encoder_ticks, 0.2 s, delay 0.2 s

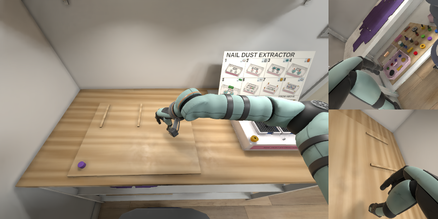R joints 80 45 -68 116 77 -75 65, 461 3 887, -2 -1 -100, 67 74 -2, 21, tips 13 16 105, 13 63 105, 5 36 62. L joints -37 25 -17 81 40 9 -22, 70 332 469, 0 0 -100, -100 0 0, 81, tips 13 10 103, 18 -89 104, 3 -89 105. Torso joints 195. Base. Head 0 38. Camera 174 1 1312, 66 0 -75, 0 -100 0
2961,2564,1269,3368,2926,1198,2788,21,13,16,105,13,63,105,5,36,62,1628,2333,1852,2974,2499,2153,1792,81,13,10,103,18,-89,104,3,-89,105,195,0,0,2048,2048,2480

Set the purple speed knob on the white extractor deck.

2998,2392,1238,3301,2899,1191,2780,21,13,16,105,13,62,105,5,37,62,1629,2333,1851,2974,2499,2154,1793,81,13,10,103,18,-89,104,3,-89,105,195,0,0,2048,2048,2480
